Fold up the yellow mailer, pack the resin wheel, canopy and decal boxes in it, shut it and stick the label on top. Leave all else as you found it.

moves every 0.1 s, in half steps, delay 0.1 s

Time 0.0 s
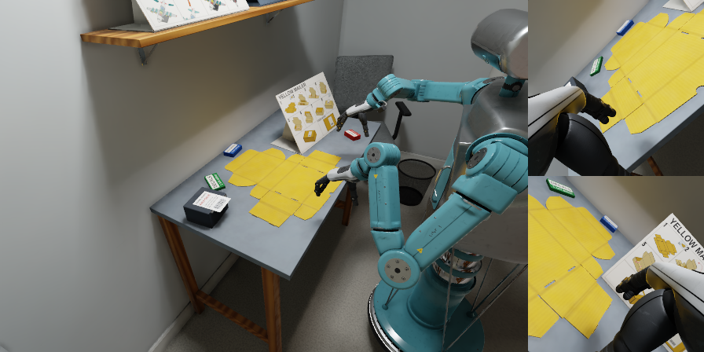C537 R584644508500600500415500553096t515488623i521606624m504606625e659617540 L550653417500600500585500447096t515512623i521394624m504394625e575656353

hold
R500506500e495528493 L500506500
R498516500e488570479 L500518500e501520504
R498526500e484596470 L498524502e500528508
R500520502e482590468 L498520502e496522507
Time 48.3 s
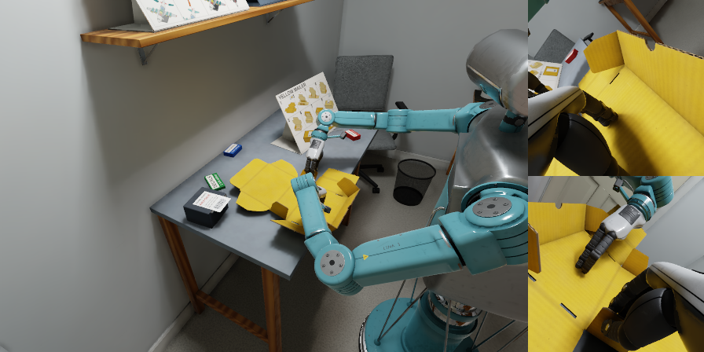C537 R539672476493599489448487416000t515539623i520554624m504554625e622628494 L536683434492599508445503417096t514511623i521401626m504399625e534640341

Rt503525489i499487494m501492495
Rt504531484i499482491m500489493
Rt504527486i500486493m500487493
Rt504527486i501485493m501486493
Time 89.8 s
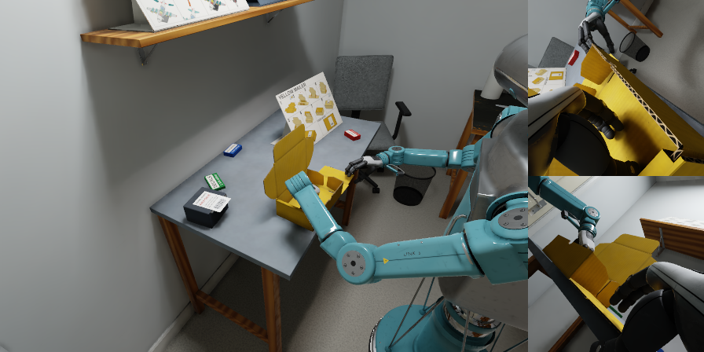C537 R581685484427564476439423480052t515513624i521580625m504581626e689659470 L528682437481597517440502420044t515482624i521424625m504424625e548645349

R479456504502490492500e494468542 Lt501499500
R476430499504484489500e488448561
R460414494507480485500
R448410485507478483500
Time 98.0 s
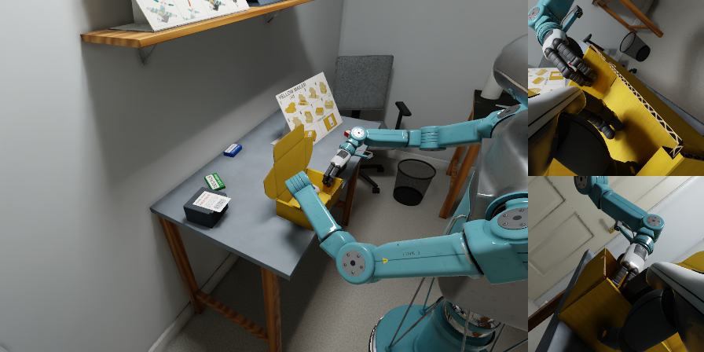C537 R555677465459587473446453430018t515531624i521563626m504564626e654644485 L528682438481597517440502420044t515482624i521423625m504424625e548645349

Rt500499500i499501500m500501500 Li501499501
hold
hold
R496502499508500491500i500498499m500499499 Lt501500500
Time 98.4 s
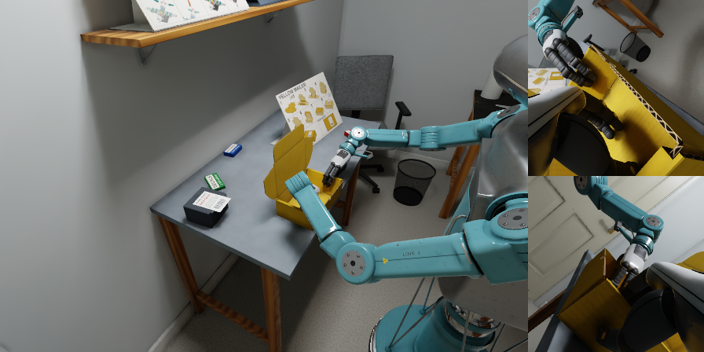C537 R555676465459587473447453430023t515529624i520566626m504567626e654644485 L528682438482597517440503420044t515483624i521424626m504424625e548645349

R495502497518502481500t500501499
R493504494523504478500
R493506494525506478500i500498499
R491508494525506477500
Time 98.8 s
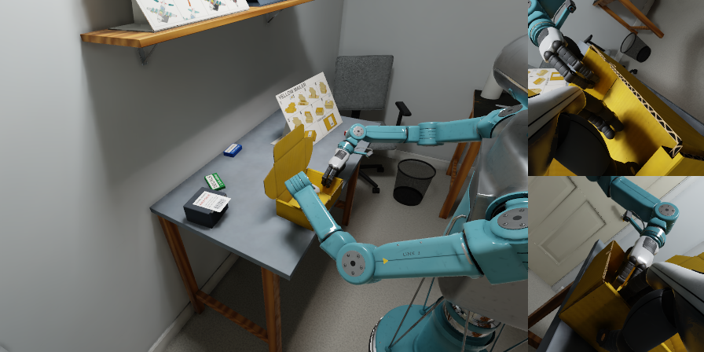C537 R554677464469594485440469426023t515528624i520565626m504566625e652640487 L528682438482597518440503420044t515483624i521424626m504424625e548645349

R491508494525504477500t500501500i501497499m500499499
R495506497517502485500t501505499i500494499m500497499 Lt501499501
R496506499t501512498i500492498m500496499
Rt502517495i500490497m500495498 Li500498500
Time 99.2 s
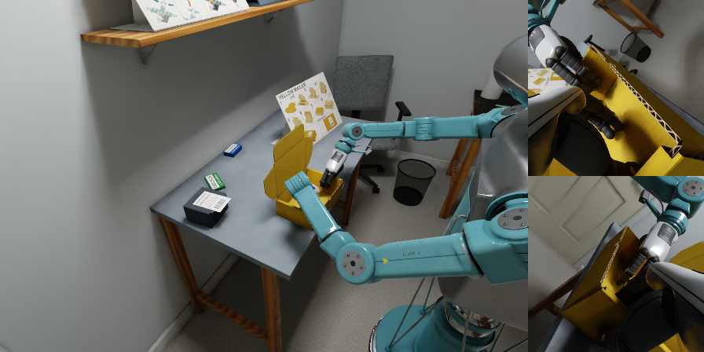C537 R554678464482598501435489425019t515529624i521562625m504564625e646634488 L528682438482597517440503420044t515483624i521424626m504424625e548645349

R498504500t502517495
Rt503526490i499484494m500493497
Rt504532487i499480492m500491497 Li501498500
R498502502493500505500t504532486i499479491m501490496
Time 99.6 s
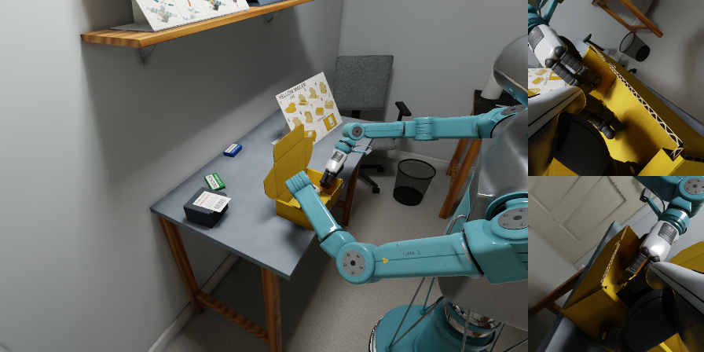C537 R554678464482598501435489425017t515531623i521562625m504563624e646634488 L528682438481597517440502420044t515483625i521424625m504424625e548645349

R501500504485498513500t505532486
R503500505480496516500m500490496
R503498505480496516500m500490496
R501496504480496518500
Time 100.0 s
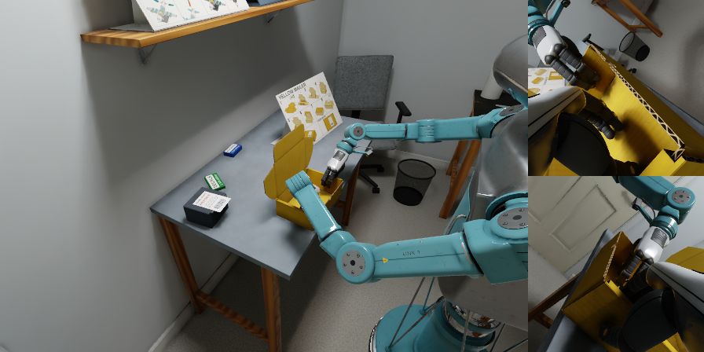C537 R555678465474596491438476426010t516534622i522559624m504561624e650637488 L528682438481597517440502420044t515483625i521424625m504424625e548645349

R500492502478496520500t503529487i498482492m500491496
R498490502478496518500 Lt502499500
R498490502480496518500
R498490502485496515500
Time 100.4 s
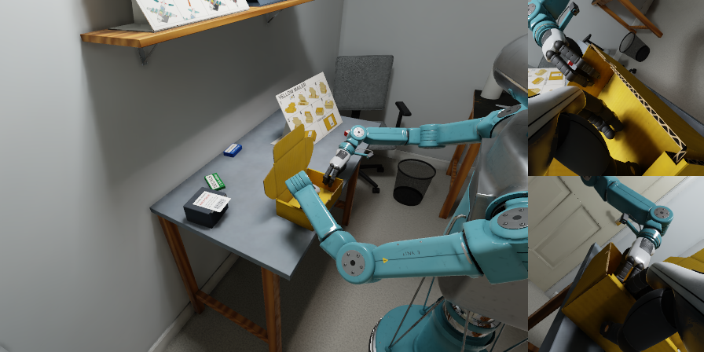C537 R555677465462589475444457429005t516537622i524556624m504559624e654643485 L528682438482597517439502420044t515483625i521424625m504424625e548645349

hold
Ri496482492m501490496 Li501498501
hold
hold
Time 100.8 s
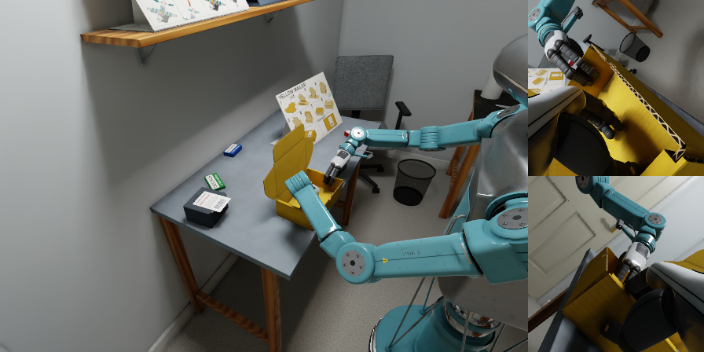C537 R555678465460588473446454430005t516537622i522556624m504559624e654644485 L528682438482597517439502420044t515483624i521424625m504424625e548645349

R496490499497500504500
Lt501498500
Lt501497500i500500501m500502500
R494490499505500495500e496482511 L499516496t501493499i500503500
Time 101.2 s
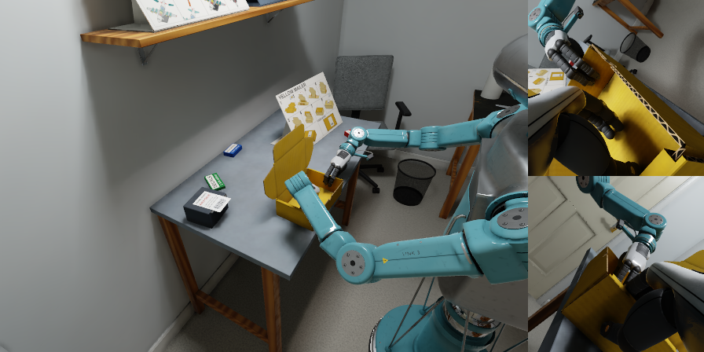C537 R555677465460588474446454430005t515537622i521556624m504558624e654644485 L528682438482597517439503420044t515483624i521424625m504424625e548645349

R493490496515502485500 L499504496t501484497i499510498m500505498
R493490496520504482500t504527487i498483492m501490494 L498494498t502473493i500518496m500509497
R496494497522506480500 L498482498t502472491i500521495m500511497
R498498498525504478500 L498470502t501484495i500512497m500508499
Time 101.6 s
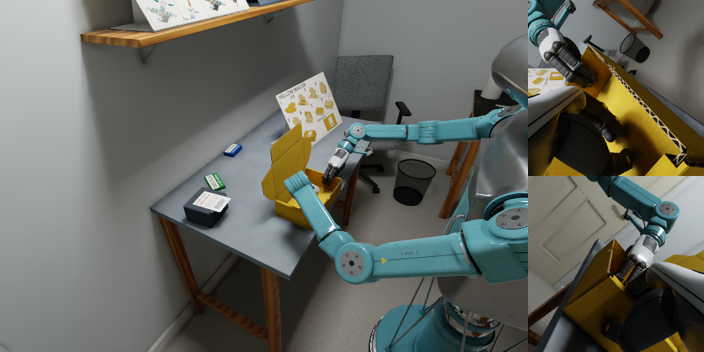C537 R554676465472595488439472426004t514538622i517556624m505558624e651637488 L528680437483597516439503420005t517458618i521442622m504434623e548645349

R498500498525504478500 L498468502t500496500i500504499m500505500
R498502498517504485500 L498472502t498520507i500489504m500496503
L497472504500498500500t498516507i500492504m500496503
L502476511511486506500t499506504i500498503m500502502
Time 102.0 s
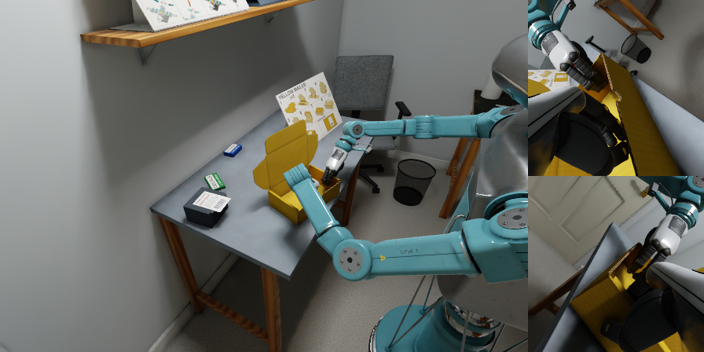C537 R554676465482598501435489425004t515538622i516556624m505556622e647633489 L527675437482597516440502420012t516464622i521438624m504435624e547643349

L506486520524468513500
L509490524534460515500t500494500i500506500m500505500
L511488529538460516500t500495500i500507500m500506500
L511486535540462514500t500495500i500507500m500505500
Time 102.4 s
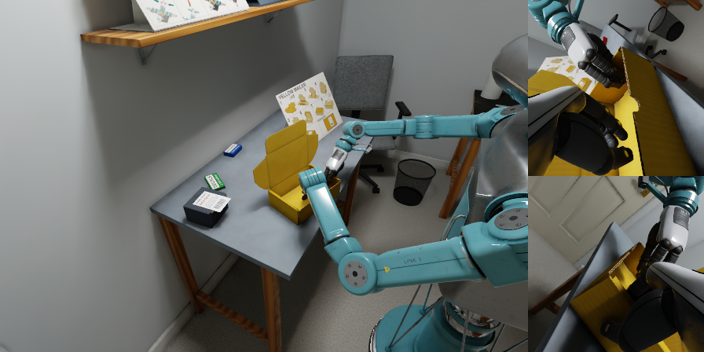C537 R555676465482598500435488425004t515538622i516556624m505556622e647633489 L528670443466589530462516409007t515463624i521442626m504440626e551652343

L511484539543464511500t500496500i500507500m500506500
L515482548545474499500t500496500i500506499m500506500e541536500
Rt503526487m500493496 L522480562547484489500t500496500m500506500e523516509
L525482566538500475500t501493498i500507498m500503499e498490520
